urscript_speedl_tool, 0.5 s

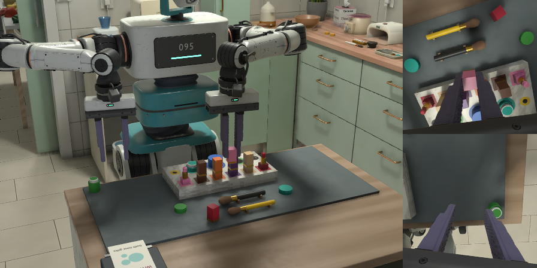R -241 581 1275, 1 100 0, -98 1 -18, 51. L 73 558 1242, 0 100 0, -97 0 -23, 21. Base. Camera 698, 0 38 93, 100 1 0

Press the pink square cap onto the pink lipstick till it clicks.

speedl(in_tool([-0.029, 0.111, 0.082, 0.00, -0.01, 0.12]), a=5) # right
rq_move(154) # right
speedl(in_tool([-0.083, 0.189, -0.002, 0.00, 0.00, -0.24]), a=5) # left
rq_move(238) # left
set_base([0.000, 0.000, 0.000])
